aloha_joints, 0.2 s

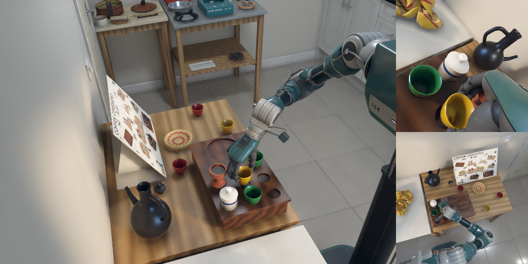R joints 7 45 -25 126 30 -72 25, 444 -154 982, 0 0 -100, 95 31 0, 47, tips 15 14 124, 24 76 125, 6 75 125, -10 43 55, -22 42 51. Torso joints 848. Base. Camera 775 615 1836, -19 -76 -63, -96 28 -6
[0.123, 0.783, -0.430, 2.197, 0.525, -1.249, 0.439, 0.49, 0.015, 0.014, 0.124, 0.024, 0.076, 0.125, 0.006, 0.075, 0.125, -0.010, 0.043, 0.055, -0.022, 0.042, 0.051, 0.848, 0.000, 0.000, 0.000]

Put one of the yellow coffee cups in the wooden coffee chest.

[0.114, 0.783, -0.430, 2.193, 0.518, -1.238, 0.438, 0.34, 0.016, 0.026, 0.123, 0.024, 0.070, 0.125, 0.006, 0.070, 0.124, -0.010, 0.044, 0.055, -0.022, 0.042, 0.051, 0.848, 0.000, 0.000, 0.000]
